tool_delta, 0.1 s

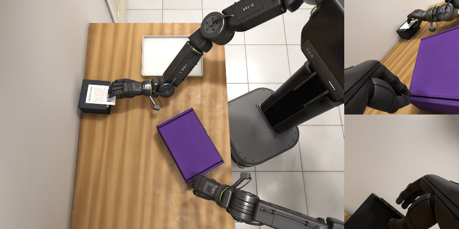R -226 980 342, -87 47 -12, -47 -88 -6, 26, tips 13 20 105, 18 58 106, 3 59 105, -10 59 102, -23 61 92. L 99 918 20, -5 99 11, 92 9 -37, 0, tips 12 -35 104, 18 -42 106, 4 -41 105, -10 -42 102, -23 -44 92. Base. Camera 1056, 0 96 26, 100 0 0

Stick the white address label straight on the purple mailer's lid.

R499503506500500500499t500500500i500500500m500500500r500501500l500500500 L500500500500500500501t501496499i500502499m501501500r500500500l500500500 B500500500
